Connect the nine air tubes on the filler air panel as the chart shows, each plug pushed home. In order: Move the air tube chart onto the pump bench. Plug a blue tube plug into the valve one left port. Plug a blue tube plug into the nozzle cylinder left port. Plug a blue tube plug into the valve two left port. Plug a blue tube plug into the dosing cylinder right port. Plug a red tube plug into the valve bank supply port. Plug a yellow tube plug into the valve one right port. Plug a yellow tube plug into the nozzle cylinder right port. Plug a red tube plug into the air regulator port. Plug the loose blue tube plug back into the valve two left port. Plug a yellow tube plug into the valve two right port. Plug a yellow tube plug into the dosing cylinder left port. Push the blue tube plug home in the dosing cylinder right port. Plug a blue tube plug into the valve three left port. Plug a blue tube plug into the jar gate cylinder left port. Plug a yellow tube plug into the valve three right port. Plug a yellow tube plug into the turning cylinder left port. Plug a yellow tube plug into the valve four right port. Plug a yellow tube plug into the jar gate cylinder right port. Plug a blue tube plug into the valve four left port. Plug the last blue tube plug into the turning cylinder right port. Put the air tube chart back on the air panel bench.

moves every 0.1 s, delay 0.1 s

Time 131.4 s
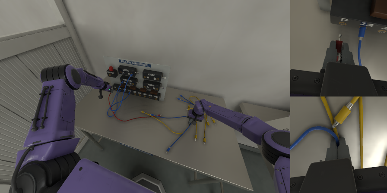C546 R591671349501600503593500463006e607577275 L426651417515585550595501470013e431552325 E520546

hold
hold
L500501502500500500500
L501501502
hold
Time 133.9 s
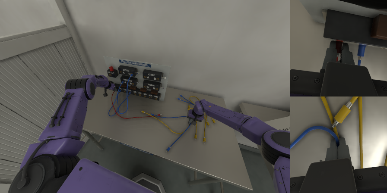C546 R592671350501600504593500463006e607577276 L430656428516585549595500469013e436567331 E520546

L502501508
L501501503
L501501502
L501501502
L501501502
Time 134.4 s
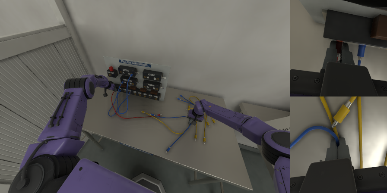C546 R592671349501600503593500462006e608577276 L430656427516585551595500469012e435566330 E520546

R501503504 L500501502
hold
hold
hold
hold
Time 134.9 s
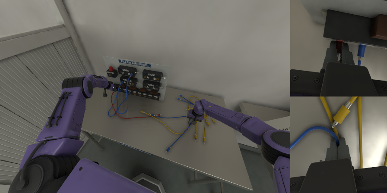C546 R591671349501600502593500463006e607577276 L430656427517584551595500469012e434565330 E520546

R500501501500500500500 B500500500
hold
hold
hold
hold
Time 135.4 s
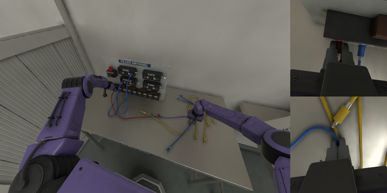C546 R591671349501600502593500463006e607577275 L429656427517584551595500469012e434565329 E520546

hold
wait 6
R500501501500500500540
R500501501500500500540
R500501501500500500527
hold
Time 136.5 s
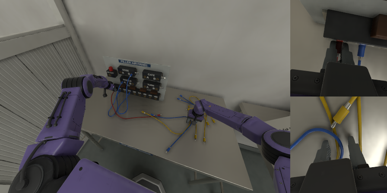C546 R591671349501600502593500463046e607577275 L429656427517584551595500469012e434565329 E520546

hold
hold
R500494502501500500500
R500486502
R501473503
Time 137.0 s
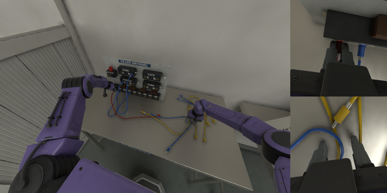C546 R591670349501600503593500463050e607577275 L429656427517584551595500469012e434565329 E520546

R500464502
R500464501
R500469501
R500480501
R500489501
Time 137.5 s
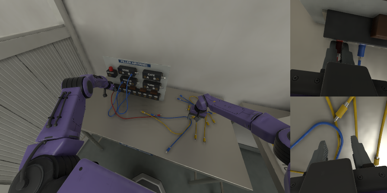C546 R591658349501600504593500463050e609570274 L429656427517584551595500469012e434565329 E520546

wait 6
R500501501
hold
hold
L500501501500500500500
hold
hold
hold
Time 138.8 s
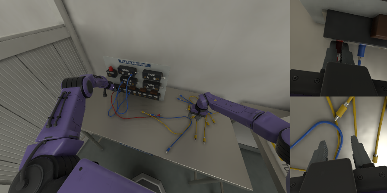C546 R591657350501600503593500463050e609568273 L429656427517584551595500469012e434565329 E520546

L500501501500500500513
hold
hold
hold
R500500501500500500475 L499500500
R497499502500503500500 L498494495
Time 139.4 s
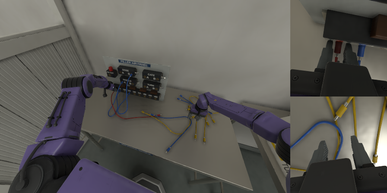C546 R591657350501600503593500463050e609568273 L429656427517584551595500469025e434565329 E520546

R494498504500508500500 L495484488501500500500
R487495507501516499500 L492473475
R482493509501524499500 L488463464
R476490511502532498500 L485458456497507501500
R472489513502537498500 L482455454494517502500
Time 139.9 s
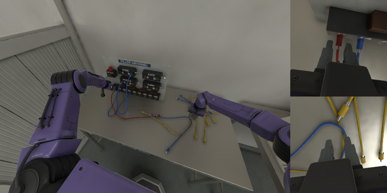C546 R588656351502600504587500451025e607568274 L427650421516584552595500469025e430554326 E520546

R470488515502540498500 L479456457490527504500
R469488516502541498500 L478457461488534506500
R468490516502542498500 L476458464487538508500
R468494516502541498500 L476459466488540510500
R471509514501538498500 L476460469489538510500e493489490
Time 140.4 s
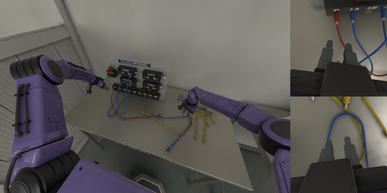C546 R578652356506600504553500415025e599567280 L421633406526589537581501442025e422539317 E520546

R475526512501533498500 L477464471491535510500e496491492
R482535508501525498500 L481470477492529509500
R488535506501517499500 L485477482494523507500
R493525503 L491484489496515505500
R497515502
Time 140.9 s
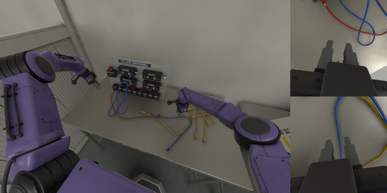C546 R569659360510599501515500401025e588574285 L413620396526595515550500413025e420535313 E520546

hold
hold
hold
hold
hold
L500500499
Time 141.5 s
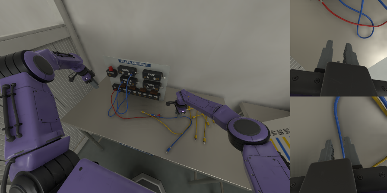C546 R568663361510599501511500401025e586577286 L412618394525596512543500410025e420535313 E520546

R500499499 L499499498
hold
R501499499 L499499498
hold
hold
R500500499
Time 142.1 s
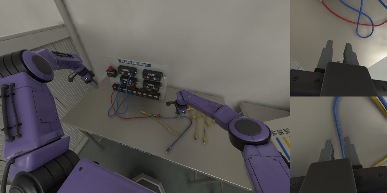C546 R568662361510599501511500401025e586577286 L411618394525596512543500410025e420534313 E520546

hold
R500500500500500500495
R500504499
R500509498
R499514497
R500517498
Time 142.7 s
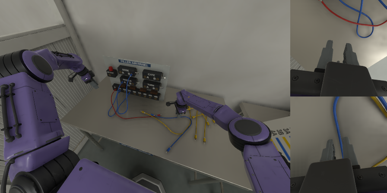C546 R568663361510599501511500401020e586577286 L411618394525596512543500410025e420534313 E520546

R500518498
R500517499
R500513499
hold
hold
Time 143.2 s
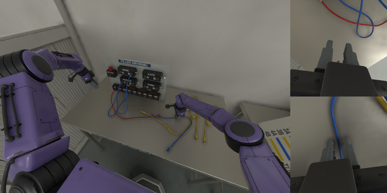C546 R568669360510599501511500401020e585581286 L411618394525596512543500410025e420534313 E520546

R500501500500501499480
hold
hold
R500500500500500500500
hold
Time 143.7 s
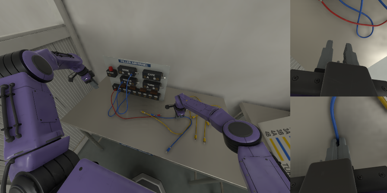C546 R568670360511599501510500401006e584581286 L411618394525596512543500410025e420534313 E520546

hold
R501491500
R501481499
R502468499500501500500
R502458498500502500500
R502452498
R503448497499503500500
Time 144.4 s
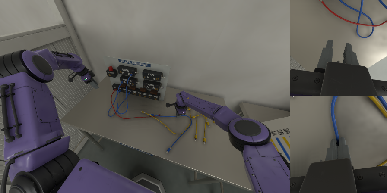C546 R568663360511599501510500401006e587576285 L411618394525596512543500410025e420534312 E520546

R504448494
R506449491499502500500
R511454483500502500500
R515461474500502500500
R520471465500503500500
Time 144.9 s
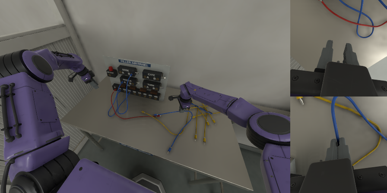C546 R570644358511599501507500400006e593564282 L411618394525596512543500410025e420534312 E520546

R523480459
R526487456
R526491455499502500500
R526493454
R526495454499502500500
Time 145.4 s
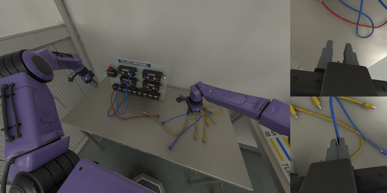C546 R578636344511599501505501400006e607554272 L411618394525596512543500410025e420534313 E520546

R526496453
R526499454499502500500
R526505454
R525511455499502500500
R524520458499502500500
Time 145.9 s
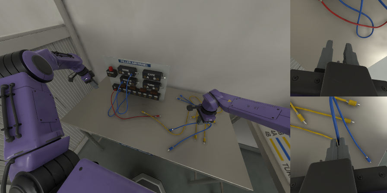C546 R588634327511599501502501400006e619551257 L411618394525596512543500410025e420534313 E520546

R521527461
R519534465499502500500
R518537468
R517540470
R516541470500502500500
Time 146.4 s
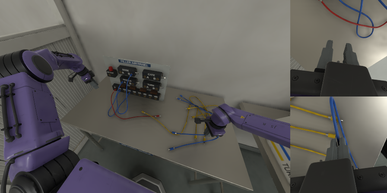C546 R596644313511599500500500400006e627554246 L411618394525596512543500410025e420534313 E520546

R516541470
R516540470
R516540470500501500500
R516539471
R513535474500501500500
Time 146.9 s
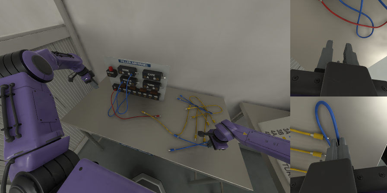C546 R602659302511599500498500400006e631561239 L411618394525596512543500410025e420534313 E520546

R511528479
R507519486500501500500
hold
hold
hold
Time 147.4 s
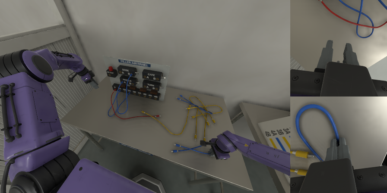C546 R606670294511599499497500400006e633565236 L411618394525596512543500410025e420534313 E520546

hold
hold
R500500500500500500540
R500500500500500500540
R500500500500500500533
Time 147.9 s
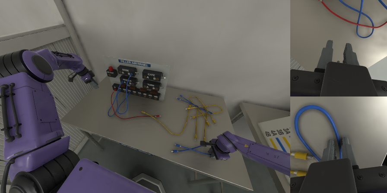C546 R606670294511599499497500400033e633565235 L411618394525596512543500410025e420534313 E520546

hold
hold
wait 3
R500492500
R500483500
R500470500
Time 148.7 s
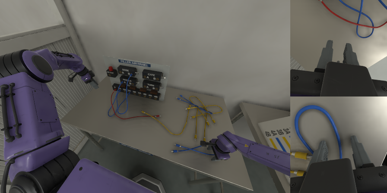C546 R606669294511599499497500400050e633565235 L411618394525596512543500410025e420534313 E520546

R500462500
R500462500
R500468500
R500479500
hold
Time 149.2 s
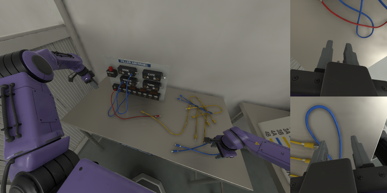C546 R607657294511599500497500400050e634561230 L411618394525596512543500410025e420534313 E520546

hold
hold
hold
R503494504500498499475 L508496497501505500500
R506486509500495498500 L517492495502511500500
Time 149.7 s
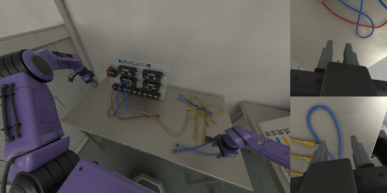C546 R606655294511599499497500400045e634560229 L411618394525596512543500410025e420534313 E520546

R512475516500491497500 L531486490503519500500
R517465523500487496500 L544481486504527500500
R521456530501484494500 L556476481504533499500
R524448535501481493500 L566473478504537497500
R526444538502479492500 L572472475503538495500
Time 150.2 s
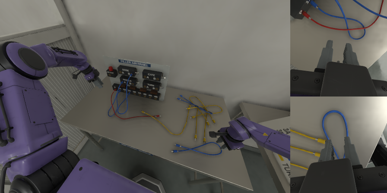C546 R612644301515599502511500401025e633555230 L425612390528596508516504401025e422529309 E520546

R526442539502479492500 L575472474502538493500
R525446536502480493500 L577473473500534490500e508489493
R522451533502482494500 L578475472498530488500
R518461526501486495500 L580478472494523485500
R513471520501489496500 L581483471491514483500
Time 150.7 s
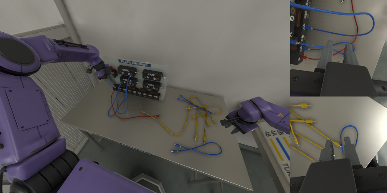C546 R621624315523597509536500407025e629547232 L453602380538592495472507404025e425523305 E520546

R508482513 L580491474489500482500
R504490507 L577498478489487481500
L566507484492474483500e501493494
L553512490494466485500e499490489
L539517496497460488500e499487485
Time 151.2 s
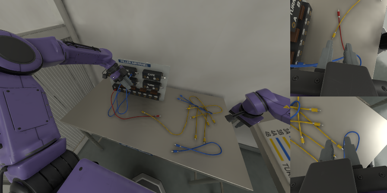C546 R623618319525596511543500410025e628544233 L481601372558581489479502402025e426522305 E520546

L529520501499457490500
L521522504500456493500
L515524506500456495500
L510525506500456497500
L507526506500455499500
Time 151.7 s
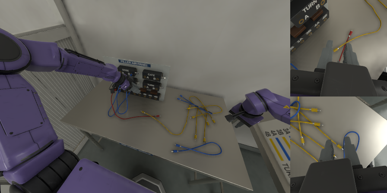C546 R623618319525596511543500410025e628544234 L492608373564573522532500405025e427518300 E520546

L504527506500455500500
L501528506499455501500
L499529506498456502500
L497529505497456502500e522508518
L496529505496456502500e532508519
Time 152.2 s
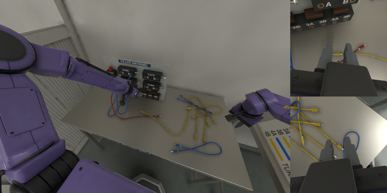C546 R623618319525596512543500410025e628544234 L494618375542574552578500437025e429518302 E520546

L496529504496456502500e541508519
L495530503495456502500e549509517
L495530502494457502500e551511516
L495530500494457501500e549515516
L495530500493457500500
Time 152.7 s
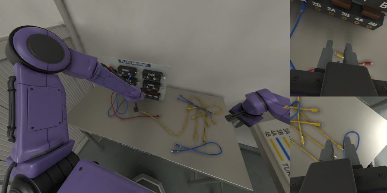C546 R623618319525596512543500410025e628544234 L492629377507578562599500489025e444521309 E520546

L495530499493457500500
L496530499493457499500
L496530498493458498500
L498530497494458497500
L503533496495459497500
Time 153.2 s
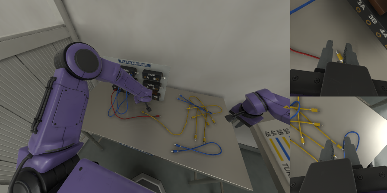C546 R623618319525596512543500410025e628544234 L491640377476583550590500543025e458530315 E520546

L510537495497460498500
L518541492499463499500
L525543490500467500500
L525539490501474501500
L522531491501481501500
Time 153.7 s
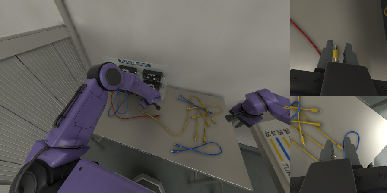C546 R623618319525596512543500410025e628544233 L495654375458585530559500581025e469546322 E520546

L515520494
hold
hold
hold
L500500500500500500500
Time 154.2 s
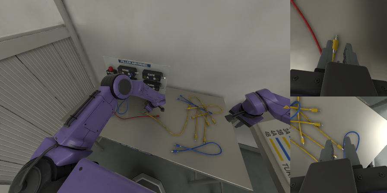C546 R623618319525596512543500410025e628544234 L500661373453585525548500588025e477557322 E520546

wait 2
L497505498499501498500
L496510497498502497500
L495515496498502496500
L495517497498502497500
L497517497
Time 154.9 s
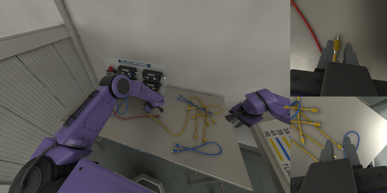C546 R623618319525596512543500410025e628544234 L499664372456586525549500587025e475557323 E520546

L498516499
hold
L500507500
hold
L500501500
